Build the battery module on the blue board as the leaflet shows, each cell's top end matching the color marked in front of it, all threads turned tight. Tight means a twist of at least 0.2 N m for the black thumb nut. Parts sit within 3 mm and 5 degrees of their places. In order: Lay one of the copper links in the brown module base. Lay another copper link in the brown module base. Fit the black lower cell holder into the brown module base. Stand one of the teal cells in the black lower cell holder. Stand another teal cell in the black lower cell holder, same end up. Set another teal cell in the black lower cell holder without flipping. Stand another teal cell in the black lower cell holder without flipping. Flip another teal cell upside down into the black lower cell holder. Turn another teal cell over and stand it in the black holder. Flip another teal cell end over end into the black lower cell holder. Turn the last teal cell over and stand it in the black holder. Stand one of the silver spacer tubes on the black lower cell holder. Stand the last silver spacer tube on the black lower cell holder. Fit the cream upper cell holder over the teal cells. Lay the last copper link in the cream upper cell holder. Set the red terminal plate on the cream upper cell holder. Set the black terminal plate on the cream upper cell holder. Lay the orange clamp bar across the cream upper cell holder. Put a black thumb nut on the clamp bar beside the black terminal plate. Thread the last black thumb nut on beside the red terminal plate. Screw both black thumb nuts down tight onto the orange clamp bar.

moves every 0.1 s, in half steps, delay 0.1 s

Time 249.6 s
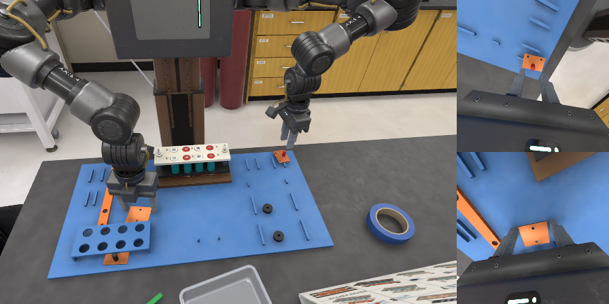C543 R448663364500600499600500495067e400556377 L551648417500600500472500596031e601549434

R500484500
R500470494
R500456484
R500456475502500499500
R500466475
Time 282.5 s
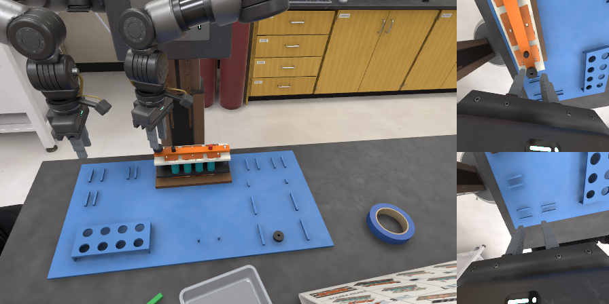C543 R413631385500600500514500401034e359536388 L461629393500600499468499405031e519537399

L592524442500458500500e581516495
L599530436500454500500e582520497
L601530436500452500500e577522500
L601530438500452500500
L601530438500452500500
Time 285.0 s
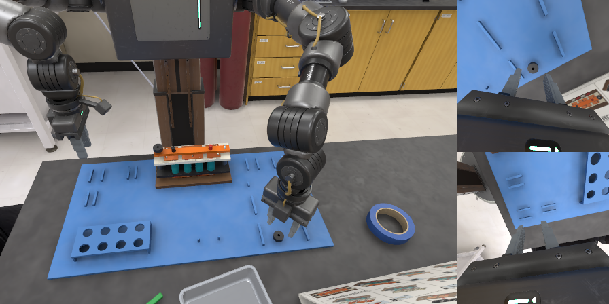C543 R414631385500600500514500401034e359536388 L537653345500600500580500440046e552561399

L500546500
L500536500
L500526500
L500516500
hold
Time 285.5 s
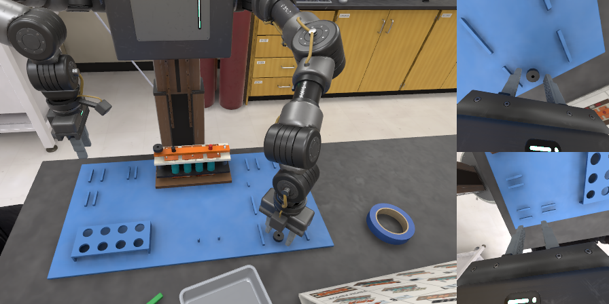C543 R414631385500600500514500401034e359536388 L537662344501600500579500439046e550567399

hold
L500500500500500500460
L500500500500500500460
L501500502500500500460
L501500502500500500462
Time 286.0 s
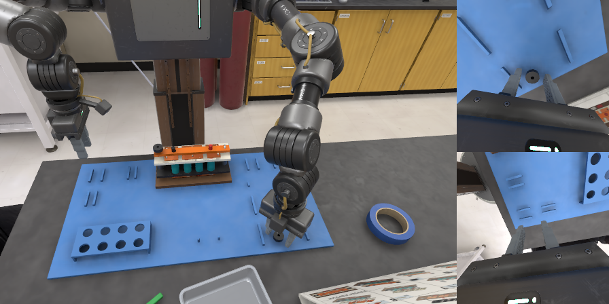C543 R414631385500600500514500401034e359536388 L537663344501600500579500439031e550567399

L500500500
hold
hold
hold
R504500501500488500500 L501486502
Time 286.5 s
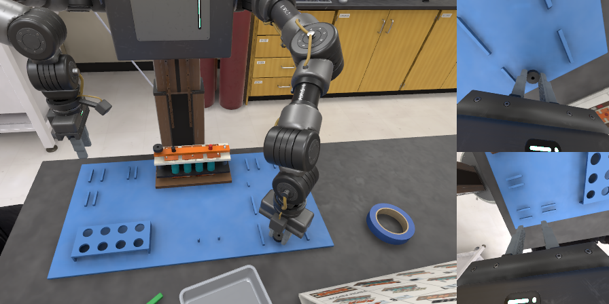C543 R414631385500600500514500401034e359536388 L537663344501600500579500439024e550567399

R509498502500474500500 L497472505
R518498504500450500500 L490452517500498500500
R524496506500426500500 L479444537500496500500
R529496509500408500500e531490492 L463444562501492502500e554450517
R531494508500400500500e531488492 L450454584501490502500e553458521
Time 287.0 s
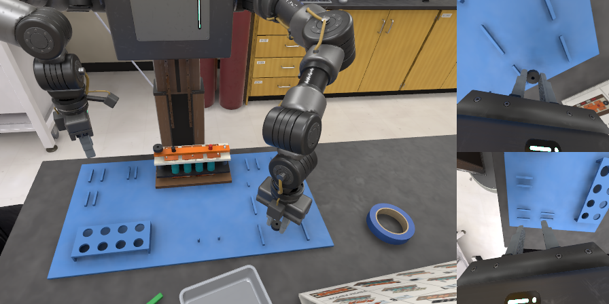C543 R418631386500600500558500418034e363535386 L533652351501600500581499441024e558559401

R533494508500396500500e533490491 L443458596502488501500e545464521
R533496508500394500500e533492491 L442460600502488499500e531458515
R533496508500394500500e535492491 L440460601502488499500e518458512
R533496508500394500500e535490493 L438460601502488501500e510462506
R533496508500394500500e533492493 L438460601502488501500e497454503
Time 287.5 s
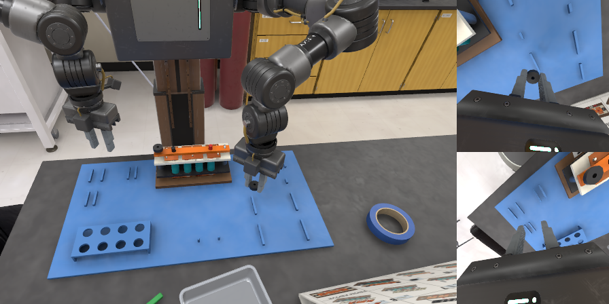C543 R426630388500600500600500494034e372533384 L519642375501600499586499449024e565549405

R533496508500394500500e533494493 L440460601502488501500e486452502
R533496508499394498500e532494496 L441462598502488501500e479460497
R534496510499394498500 L444464592502490501500e472472495
R533496508500394500500 L454472576502492499500
R533494508500394500500 L466480557502494499500
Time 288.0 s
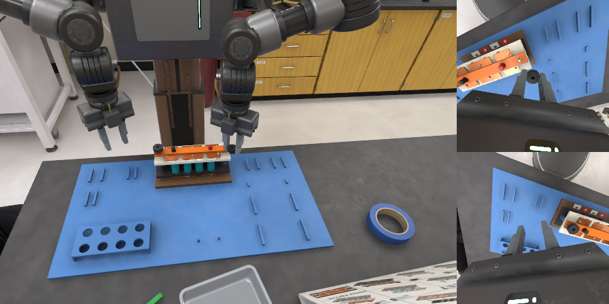C543 R434629390500600500567500574034e381531383 L506633397500600499590500457024e561540405

R535494505500394500500 L480498534
R535496507500394500500e537490498 L490512515
R535496507500394500500e535488499 L497514505
R533496508500394500500e535488501
R533496508500394500500e535492501
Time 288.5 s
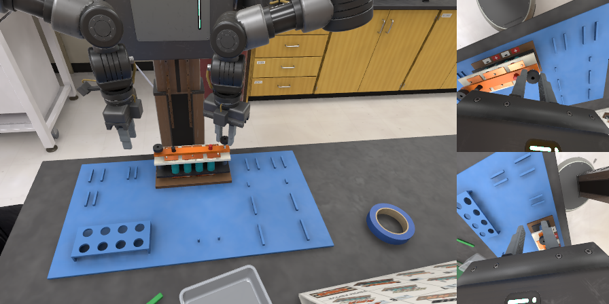C543 R443628392500600500483500598034e390529382 L503634401500600500591500458024e558541404

R531496508500394500500e535492501
R533496508500394500500e535492501
R533496508500394500500e536490503
R535496507500396500500e534490503
R533494508500396500500e535490505
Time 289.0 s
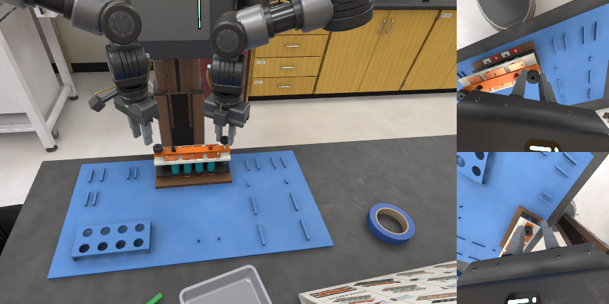C543 R451627393500600500412500548034e399527383 L503634401500600500591500458024e558541404

R531496508500400500500e533490506
R527496507500410500500e531490506
R522498504500432500500
R513498503500456500500
R507500502500478500500 L500500500500498500500
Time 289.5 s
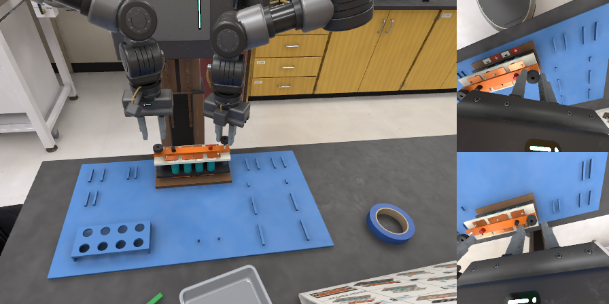C543 R457626395500600500401500483034e405525384 L503634402500600500591500458024e558540404

hold
hold
hold
R498508501 L500504500
R498518501 L500510500
R499534502502502499500 L500514500
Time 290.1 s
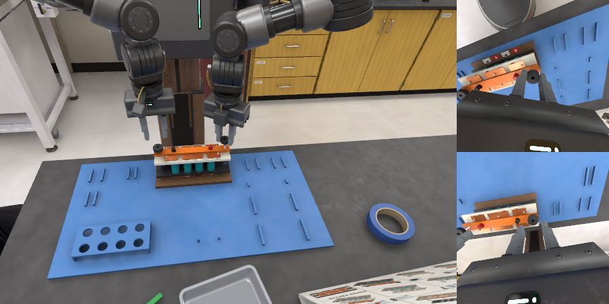C543 R457627395500600500402500480034e406526383 L503634402500600500591500459024e558541403

R501544502 L500514500498500501500
R501544502 L498514501
R500536500 L499512502
R500526500 L501508502
R500516500 L500502500
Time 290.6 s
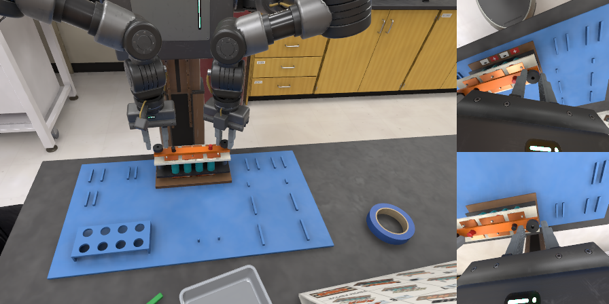C543 R457636395500600501402500481034e407534381 L503638402500600500591500459024e558544403

R499508502
hold
hold
R500500500500500500466
hold
hold
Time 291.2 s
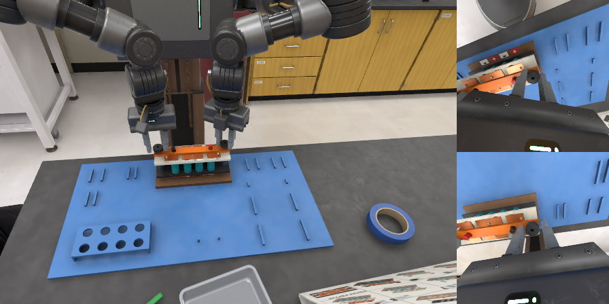C543 R457638395500600501402500481034e408535381 L503638402500600500591500459024e558544403

hold
hold
hold
R499500498500550500500 L500502500500550500500
R500500500500598500500e498506499 L500502500500600500500e498492501
R500500500500628500500 L500502500500628500500
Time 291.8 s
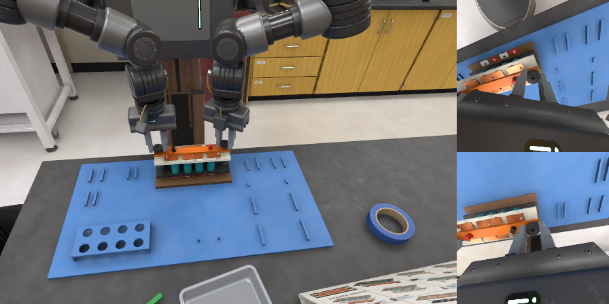C543 R457638395500600501400500501026e407536380 L503638402500600500581500442024e558543403

R498500499500630500500 L500502500500630500500
R498500499500630500500 L498502501500632500500
R498500499501630502500 L498502501500632500500e492490500
R498500499501630502500 L500502500500632500500
R498500499500632500500e495510497 L500502500500632500500
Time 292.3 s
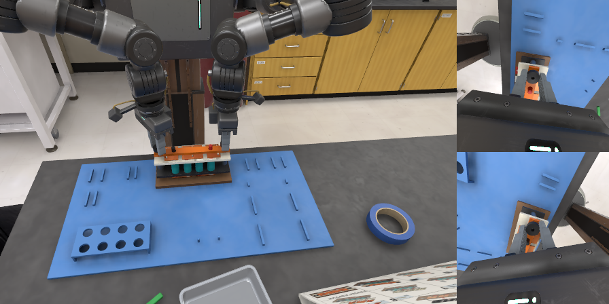C543 R458638395500600500455500589026e406539379 L503638402499600500485500401024e557541403

R498500501500632500500 L501502502499632498500
R498500501502632501500 L501502502499632498500
R498500501502632501500 L501502502500632500500e498492501
R498500501500630500500 L501502502500632500500
R498500501500630500500e498508499 L501502502500632500500
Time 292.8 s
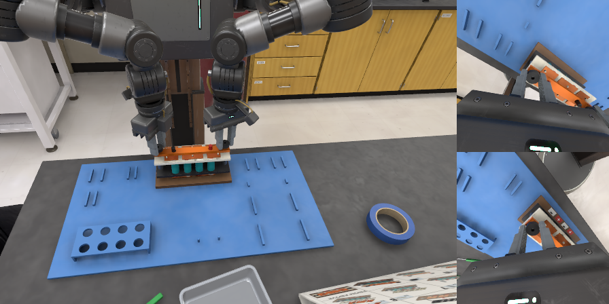C543 R457638395500600500560499580026e405543379 L503638402499600500404500470024e556539403

R498500501500630500500 L501502502500630500500
R498500501502632501500 L501502502500632500500
R498500501502632499500e501490502 L501502502500632500500e494488502
R498500501500630500500 L500502500500630500500
R498500501501630502500 L500502500498630501500
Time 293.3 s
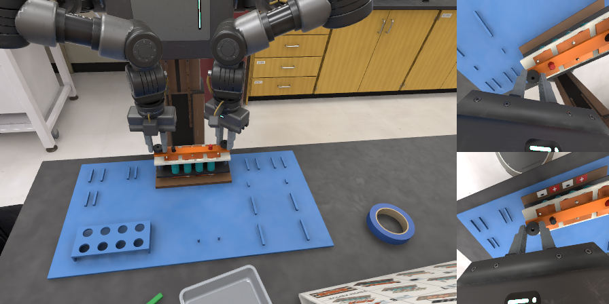C543 R457638395501600500598499481026e404543379 L503638402500600500431500573024e555537403

R498500501501630502500e499510498 L500502500500632500500
R498500501502630499500 L500502500500632500500
R498500501500632500500e505490503 L500502500500632500500
R500500500502630501500e507482504 L500502500500630500500
R500500500502632501500 L500502500498632501500
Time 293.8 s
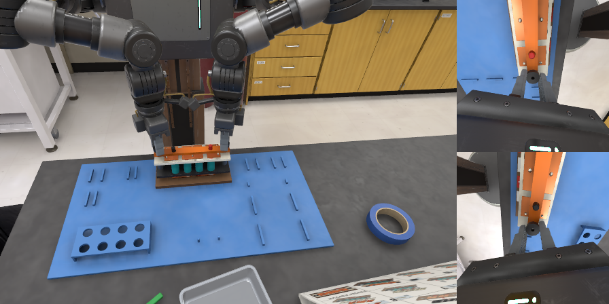C543 R457638395501600500528500404026e405543379 L503638402500600500535500594024e555536404

R500500500502630501500 L500502500498630501500e494488502
R500500500500632500500 L500502500500630500500
R500500500500624500510 L500502500499624498510
R500500500500582500507e498504499 L500502500499584498509
R500500500502536499500
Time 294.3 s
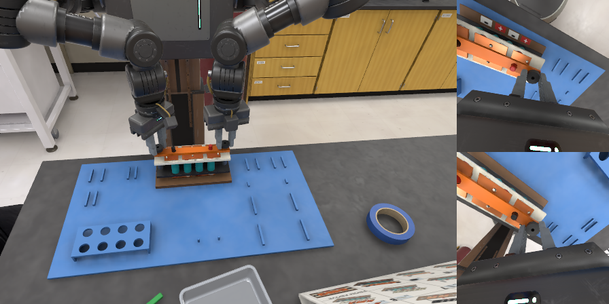C543 R457638395500600500429500430026e404545378 L503638402500600500599500515031e553534404

L500500500500506500500
R500500500500492500500 L500498500500492500500
R500498500500452500500 L500498500500454500500
R500500500500410500500 L500500500500410500500e502504499
R500500500500384500500 L501500502500384500500
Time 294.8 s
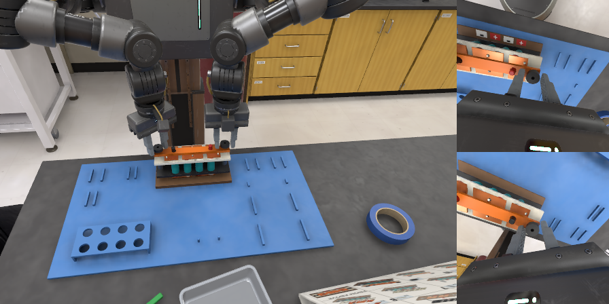C543 R457638395500600501438501422033e404544378 L503638402500600500597500526033e553534404

R500500500499378498500 L500500500500378500500
R500500500499378498500e505484503 L500500500498378501500e506506500
R500500500498378501500 L500500500498378501500
R501498502498376501500 L499498502500376500500
R501500502500378500500 L501500502501378502500e504506501
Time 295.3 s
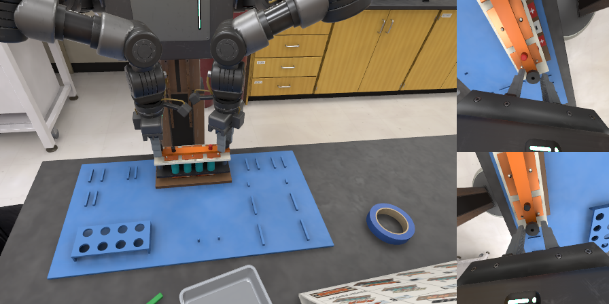C543 R457638395500600500535500406033e405541379 L503638402500600500527500596033e555536403

R500500500500378500500 L500500500500378500500
R500500500500378500500e507484504 L500500500500378500500
R498500501499378498500 L498498501500378500500
R501500502499376498500 L500500500500376500500
R500500500500378500500e507486504 L500500500500376500500
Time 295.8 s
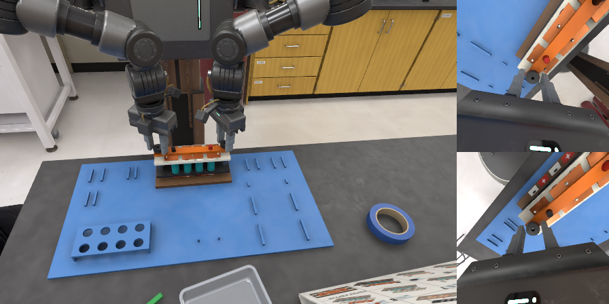C543 R457638395501600500599499483033e406538380 L503638402500600500431500572033e556538403

R500498500500378500500 L500500500500378500500
R500498500500376500500 L500500500500376500500e502502499
R500500500499378498500 L500500500500378500500
R500500500499378498500e505486505 L500500500500378500500
R498500501499376498500 L498500501500376500500
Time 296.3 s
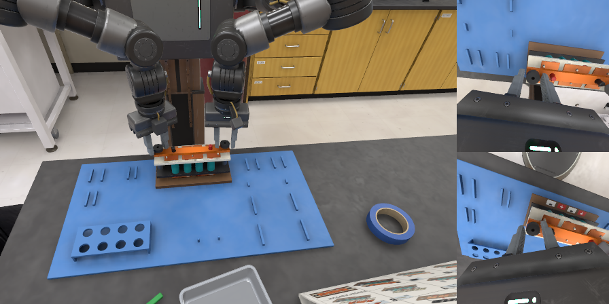C543 R457638395500600501565499576033e408535381 L503638402500600500403500477033e557540403

R500500500500378500500 L500500500500378500500
R500500500500378500500e508486506 L500500500500378500500e502504499
R502500499500378500500 L500498500500378500500
R500500500499376498500 L501498502500378500500
R499500502499376498500 L501498502500376500500
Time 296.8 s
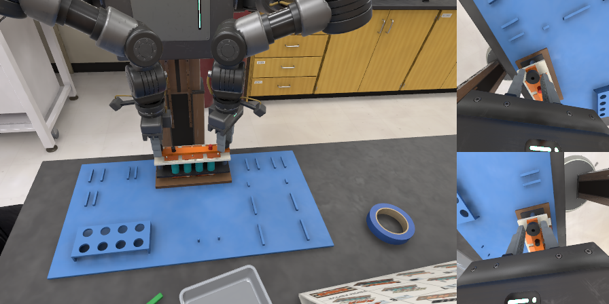C543 R457638395500600501467500594033e409532382 L503638402500600500471500404033e557542403

R498500501500378500500e508484506 L500500500500378500500e502504499
R500500500500378500500 L498500501500378500500
R502498499500378500500 L500500500500376500500
R501498502500378500500e508484506 L500500500500376500500e502506499
R498500501500384500467 L500500500500384500467
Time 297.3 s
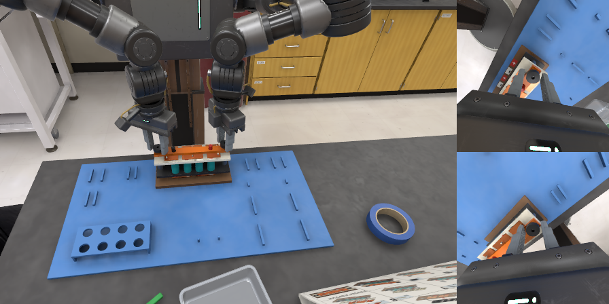C543 R457638395500600501402500519033e411528384 L503638402500600500568500427033e558543403

R498500501500424500500 L500500500500426500500
R500500500499466498500 L500500500501466502500
L500500500
R498500501500500500500
hold
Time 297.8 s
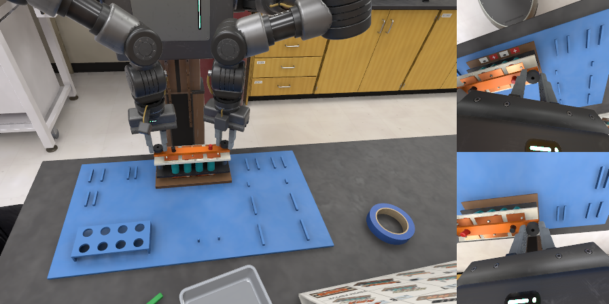C543 R457638395501600500403501475025e412527384 L503638402500600500593500464025e558544403

hold
hold
R498500501500546500500 L500500500500546500500
R498500501500592500500e497506497 L500500500500594500500e494490502
R498500501501620502500 L500500500499620498500
R498500501501622502500 L500500500499622498500
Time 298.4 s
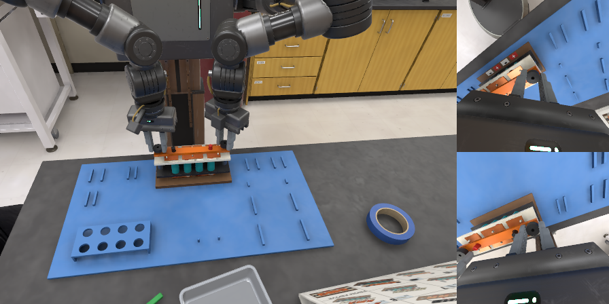C543 R457638395501600500403501523025e411528383 L503638402499600500564500423025e558543403

R498500501500622500500 L500500500499622498500
R498500501502622499500e490512494 L500500500500622500500e496492501
R498500501502622499500 L501500502500622500500
R498500501502624501500 L501500502498624499500
R498500501501624502500 L501500502498624499500
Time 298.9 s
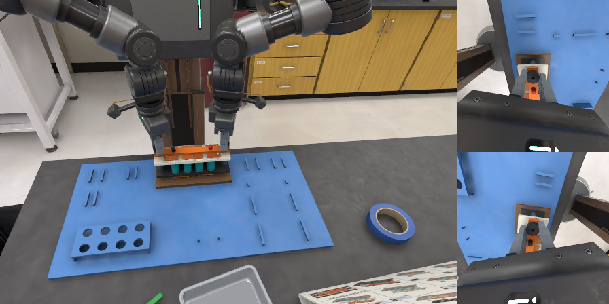C543 R457638395501600500470500596025e409532382 L503638402500600500467500406024e557541403

R498500501501622502500e495512495 L501500502498622501500e496490501
R498500501500622500500 L501500502500622500500
R498500501500622500500 L501500502500622500500
R498500501502622499500e495514497 L501500502500624500500
R498500501502622499500 L501500502500624500500
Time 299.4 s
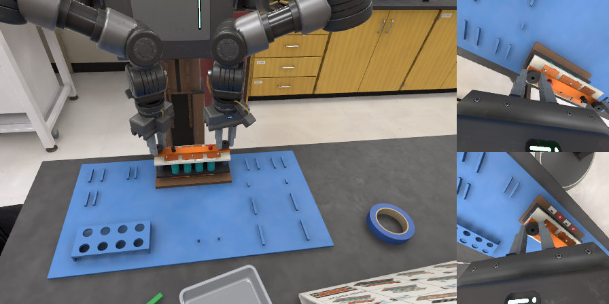C543 R457638395501600500567500574025e407535381 L503638402500600500402500481024e556540403

R498500501502622501500 L501500502500622500500e494488502
R498500501502622501500 L501500502500622500500
R498500501500622500500 L501500502500622500500
R498500501500624500500e495510497 L501500502500624500500
R498500501501622502500 L501500502500624500500
